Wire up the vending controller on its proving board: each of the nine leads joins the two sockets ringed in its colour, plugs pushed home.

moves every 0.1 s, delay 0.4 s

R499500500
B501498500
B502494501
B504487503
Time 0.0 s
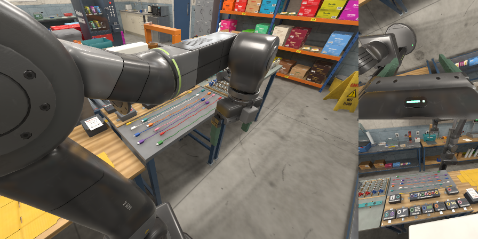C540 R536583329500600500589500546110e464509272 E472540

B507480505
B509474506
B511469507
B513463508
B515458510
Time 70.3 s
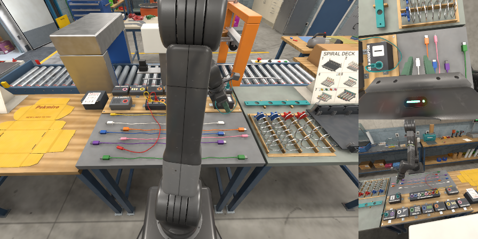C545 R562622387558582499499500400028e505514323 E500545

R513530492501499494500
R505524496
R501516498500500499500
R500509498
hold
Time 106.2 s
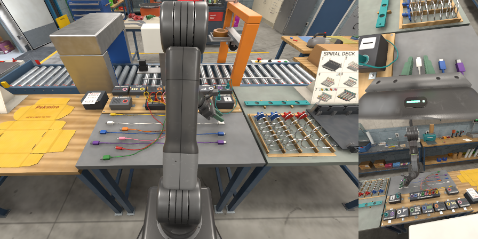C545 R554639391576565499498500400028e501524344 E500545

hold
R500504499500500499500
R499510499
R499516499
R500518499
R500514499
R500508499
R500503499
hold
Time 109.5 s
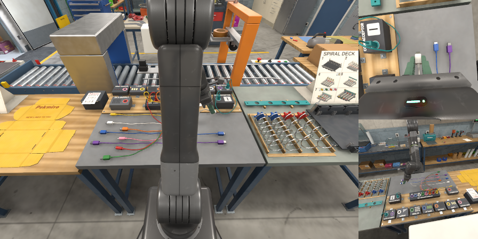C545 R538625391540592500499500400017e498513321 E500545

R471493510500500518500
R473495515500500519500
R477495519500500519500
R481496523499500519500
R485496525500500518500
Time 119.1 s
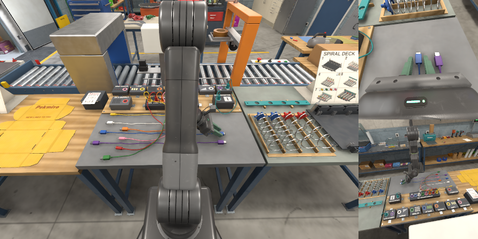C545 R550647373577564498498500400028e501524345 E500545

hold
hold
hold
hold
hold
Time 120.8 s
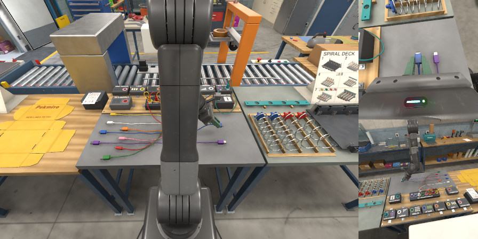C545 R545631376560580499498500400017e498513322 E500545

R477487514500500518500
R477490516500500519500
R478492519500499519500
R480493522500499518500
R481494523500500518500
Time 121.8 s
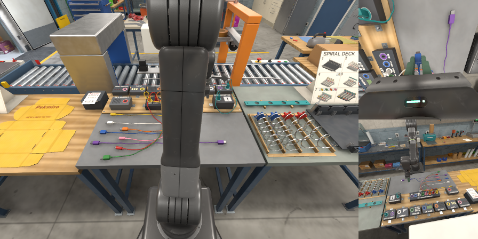C545 R523618395496600500500500400017e501512319 E500545

R491498526500500519500
R492499527500500518500
R492500527500500518500
R493503526500500516500
R493507524501500514500
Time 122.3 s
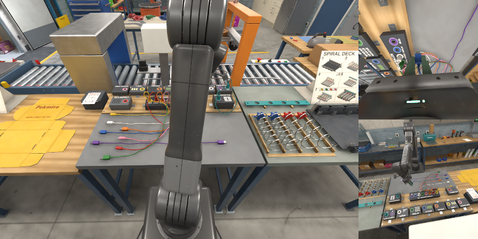C545 R517617410462592500500500400017e508519334 E500545

R494513521501500510500
R495517518500500506500
R497519512
R498519506
R499513502
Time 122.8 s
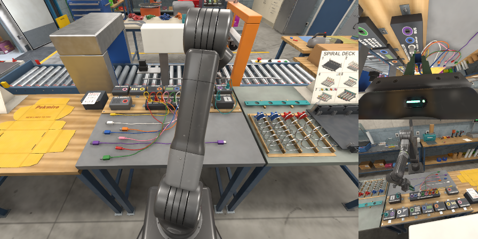C545 R514621425438578500501500400017e515530350 E500545

R499508500
hold
hold
R500499499
hold
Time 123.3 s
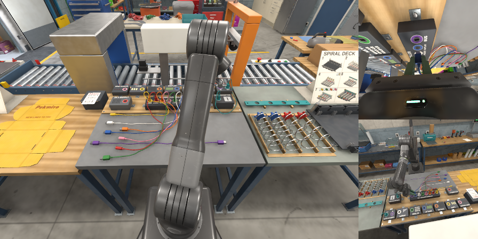C545 R513629429436577499501500400017e517535356 E500545

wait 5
R498503499
R498507498500500501500
R498508498
R498508499
R499508499
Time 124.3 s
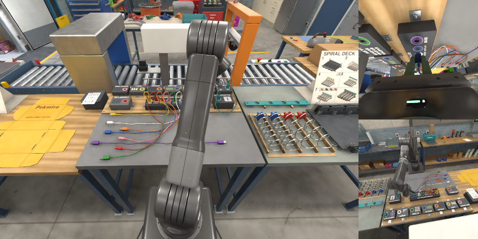C545 R513630429436577499501500400017e517535356 E500545

R499509499
R499513499500500499500
R498515499
R498512499
hold
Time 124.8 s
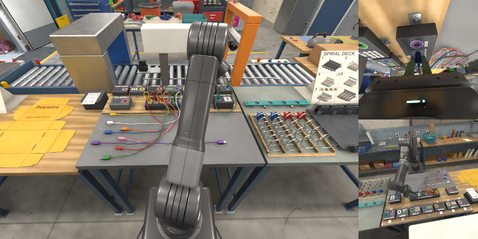C545 R512633429435576500501500400017e518537358 E500545

hold
R499505499500500499500
R499499499500500500500
R499497499
hold
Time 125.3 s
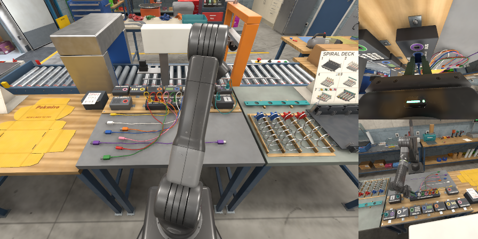C545 R512635429435576500501500400017e518537359 E500545

hold
R499497499501500500511
hold
hold
hold
hold
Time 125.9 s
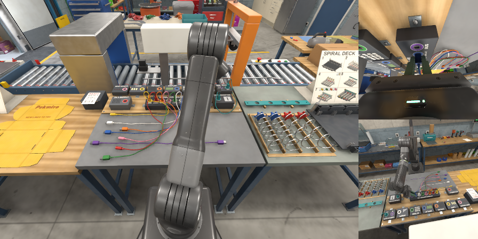C545 R512635428435576500501500400017e517536357 E500545

hold
R502498499
R504492499
R508485497500500499500
R512479493500500497500
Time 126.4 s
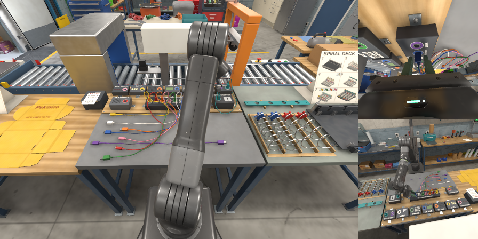C545 R512634428435576500501501400028e517536357 E500545

R516477489500500494500
R517479484500500490500
R516484480500500486500
R515488475500500483500
R515493472500500482500
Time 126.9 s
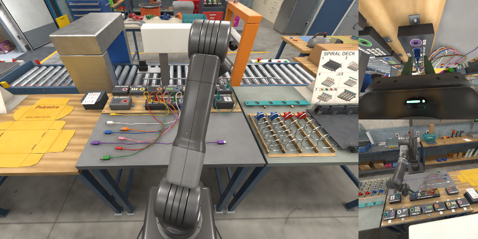C545 R517627427438578500501501400028e518532352 E500545

R514497471500500482500
R513500470500500481500
R512501470500500481500
R512502469500500481500
R512502469500500482500
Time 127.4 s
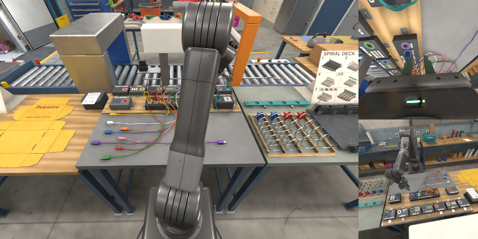C545 R526620414462593500500501400028e511521338 E500545

R512501469500500482500
R512501469500500481500
R512501470500500481500
R512500470500500482500
R512500469500500482500
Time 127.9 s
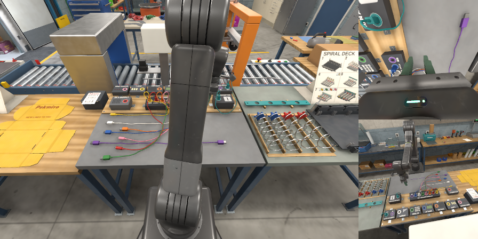C545 R533621398496600500500500400028e504514323 E500545

R512500469500501482500
R512501470500501481500
R512502470500500481500
R512506471500500482500
R511510472500500482500
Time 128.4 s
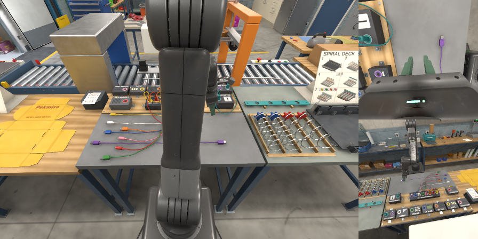C545 R540622381531595500500500400028e500510311 E500545

R509514476500500484500
R508519481500500487500
R506523486500500490500
R503525491
R502522495501500498500
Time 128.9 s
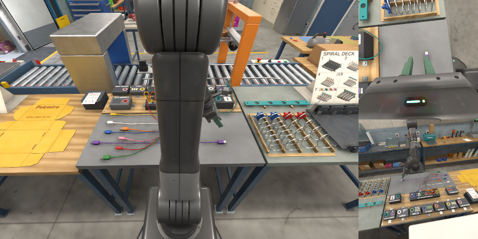C545 R546625365562579500500500400028e498510310 E500545

R501515497
R500508498
hold
hold
hold
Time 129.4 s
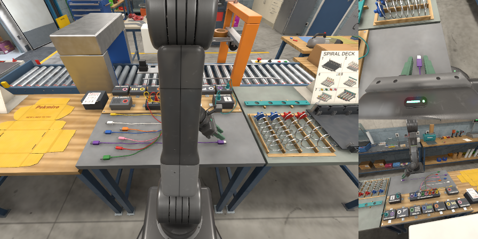C545 R548637360571570500500500400028e500514324 E500545

hold
hold
R500499501
hold
R500500500
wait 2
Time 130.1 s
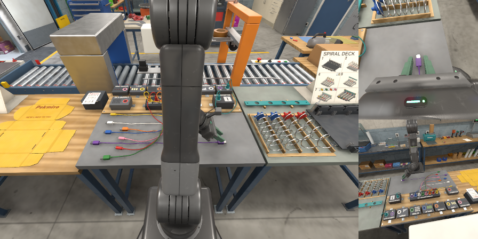C545 R548639359571571500500500400028e500514325 E500545

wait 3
R500505500
R500511500
R500516499
R500517499
R500514500
R499509500
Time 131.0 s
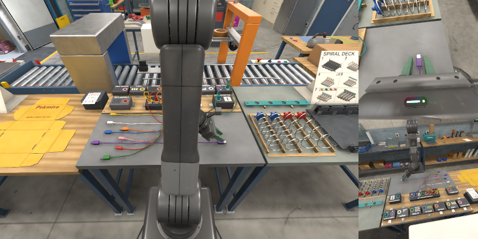C545 R548640360571571500500500400028e500515328 E500545

R499504499
hold
hold
R500499500500500501472
hold
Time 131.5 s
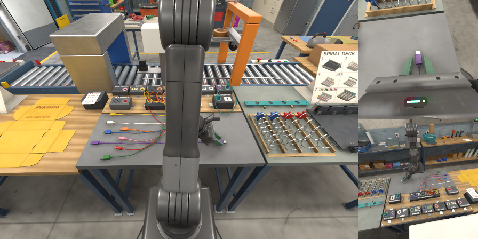C545 R548647360571571500500500400028e502519336 E500545

hold
hold
hold
R500500499
hold
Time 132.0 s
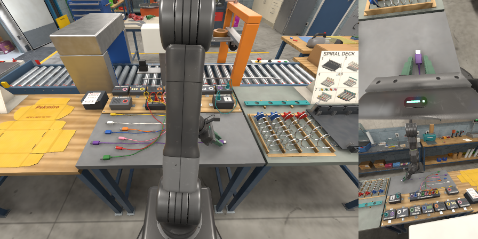C545 R548647360570571500500500400017e502519335 E500545

hold
R499494500
R499487502
R497479504500500503500
R496474507500500506500
R494473508499500510500
R493474510499500513500
R491476513500500516500
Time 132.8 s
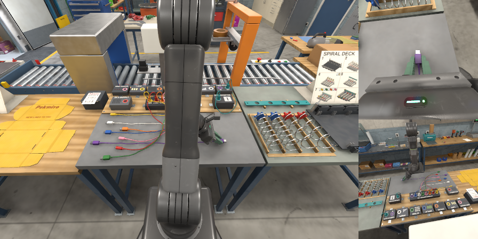C545 R548644360570572500500500400017e500516328 E500545

R490478515500500517500
R488480517499500518500
R487483519499500518500
R486486522500500518500
R485488525500500519500
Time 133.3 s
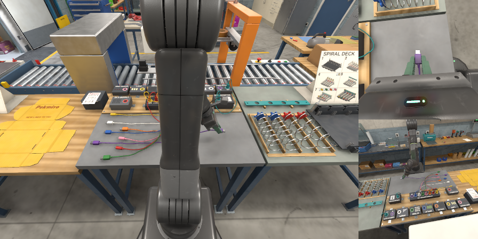C545 R544630367551586500500500400017e499509309 E500545

R485490526500500519500
R486492527500499519500
R487494527499500518500
R488494528499500518500
R489495528500500519500
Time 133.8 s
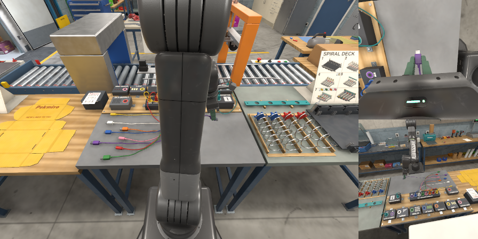C545 R536621379518598500500500400017e501510310 E500545

R490495528500500519500
R491496528500500518500
R491496529500500518500
R492497528500500518500
R492498528500500518500
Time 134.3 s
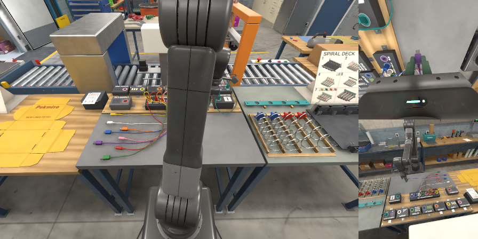C545 R530618395483598500501500400017e507514323 E500545

R493498528500501519500
R493499529500501519500
R494503528500500516500
R494507526500500513500
R495512523500500510500
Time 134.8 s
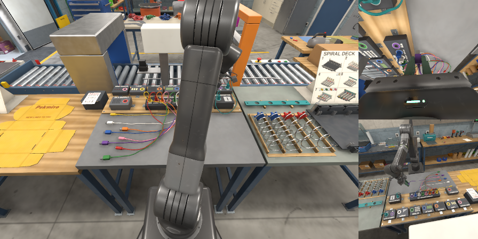C545 R525617411450587499501500400017e516523340 E500545

R496517519501500506500
R497520513
R498519507
R499514503500501500500
R499508500
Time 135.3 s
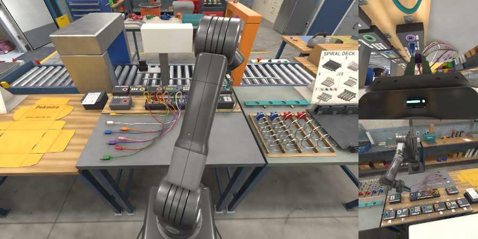C545 R523621426430571499501500400017e523536355 E500545

R499503499500500500500
hold
hold
R500499499
hold
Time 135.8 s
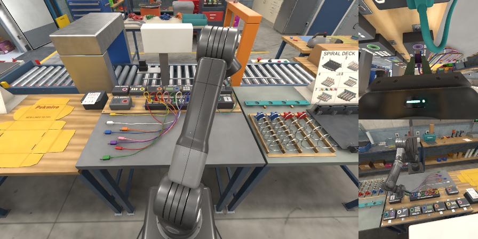C545 R522629429429571500500500400017e524539358 E500545

hold
hold
hold
R499499498
R498499498
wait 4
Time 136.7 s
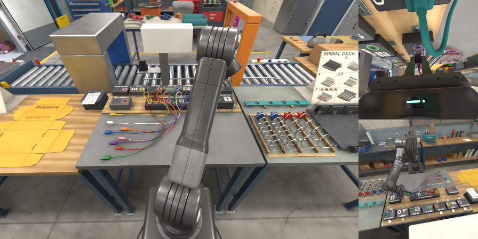C545 R522629429429571500501500400017e524539358 E500545

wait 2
R498503499500500501500
R497507499500500502500
R497508499500500502500
R498507498
R499509498
R498512499
R498513499
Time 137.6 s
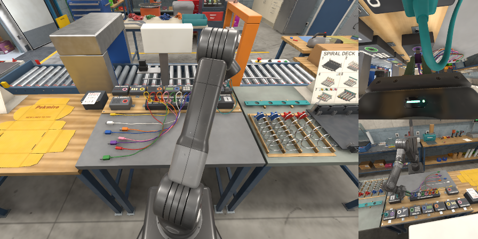C545 R521632429428569500501500400017e525540359 E500545

R498513499
R498511499
hold
hold
R498504499500500499500
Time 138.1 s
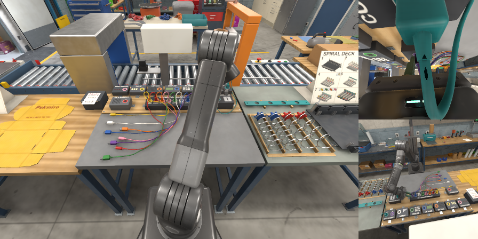C545 R521635429427568500501500400017e526542362 E500545

R499499499500500500500
R499497499
hold
hold
R499497499501500500511
hold
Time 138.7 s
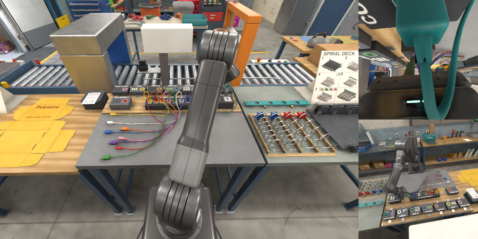C545 R522635428426568500501500400017e526542361 E500545

hold
hold
hold
hold
hold
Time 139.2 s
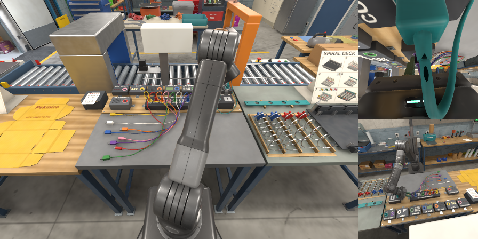C545 R521635428427568500501501400017e526542360 E500545

hold
R501497499
R503491499
R506483499
R507476499502498500500
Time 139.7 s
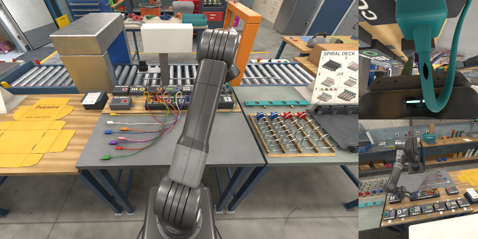C545 R521634428427568500501501400028e526542360 E500545

R505473498504495500508
R501472497507493500500
R494474496510490500500
R485477494512488500500
R478483494512486500500
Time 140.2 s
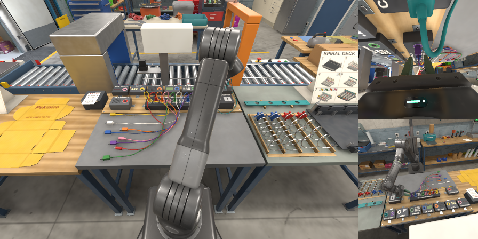C545 R524624428427568499504504400028e526539357 E500545

R474489494513486500500
R472494494513486501500
R471496493513486501500
R471499494513487500500
R471499494513487500500
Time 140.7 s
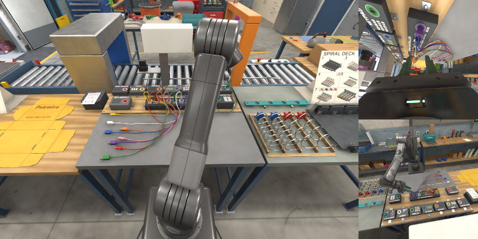C545 R516614426427569498527525407036e520532352 E500545

R472499494513486500500
R472499493513486500500
R472499494513486500500
R472499494513486500500
R472499494513487500500
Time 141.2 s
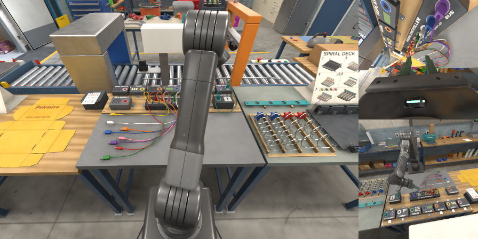C545 R500613423428569496549547426036e512528348 E500545

R472499493513487500500
R472500494513486500500
R472499494513486500500
R472499494513487501500
R472499494513487501500
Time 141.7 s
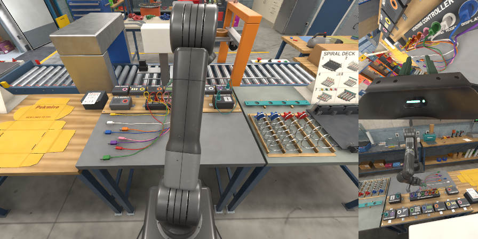C545 R485613420429570494565562455036e505525345 E500545

R472499494513486500500
R472499494513486500500
R472499494513487500500
R473499494513487500500
R473499494513486500500
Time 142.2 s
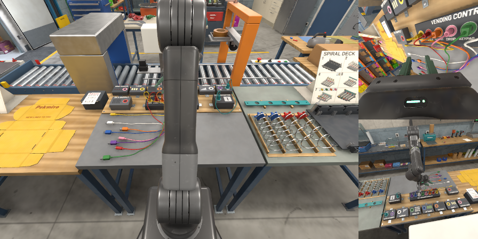C545 R469613418431572494572569490036e498522342 E500545

R473500494513486500500
R472499494513487501500
R472499494513487501500
R473499494513486500500
R473499494513486500500
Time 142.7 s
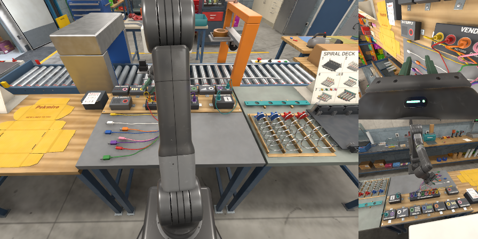C545 R454613415433574494570566526036e492521339 E500545

R472499494513487500500
R472499495513487500500
R473499495513486501500
R473499494513486501500
R473500494513487500500
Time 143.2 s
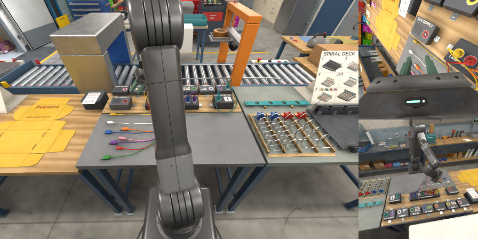C545 R438613413434575495559556559036e485520336 E500545

R473500494513487500500
R473501494513486500500
R473504494513486501500
R475508495513487501500
R477513495513487500500
